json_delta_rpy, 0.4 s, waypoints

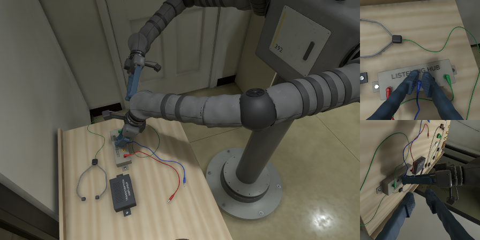R 608 -240 146, 49 81 -32, -29 50 82, 22. L 709 -126 47, 42 -24 -87, -46 -89 2, 6. Camera 723 413 784, -28 -56 -78, -89 45 0

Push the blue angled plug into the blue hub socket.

{"right": {"position": {"x": 0.5, "y": 0.1, "z": 0.0}}, "left": {"position": {"x": 0.0, "y": -0.1, "z": -2.0}, "grip": 0.00}}
